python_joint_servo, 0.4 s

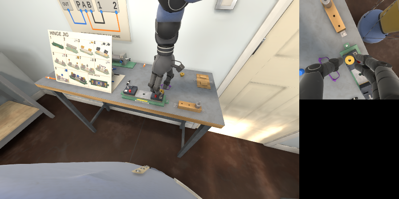R joints 133 10 -104 123 -62 32 49, 498 113 86, -1 -2 -100, -92 40 0, 32, tips 0 -27 177, 15 27 178, -15 26 178. Torso joints 462. Base. Camera 128 27 426, 61 25 -75, 38 -93 0
arm.servo_j([2.314, 0.173, -1.813, 2.148, -1.081, 0.563, 0.856])
arm.gripper.move(0.032)
arm.move_thumb(0.000, -0.027, 0.177)
arm.move_index(0.015, 0.027, 0.178)
arm.move_middle(-0.015, 0.026, 0.178)
torso.move(0.462)
base.move(0.000, 0.000, 0.000)

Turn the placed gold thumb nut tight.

arm.servo_j([2.362, 0.154, -1.865, 2.150, -1.012, 0.572, 0.074])
arm.move_thumb(0.000, -0.028, 0.177)
arm.move_index(0.015, 0.026, 0.178)
arm.move_middle(-0.015, 0.026, 0.179)
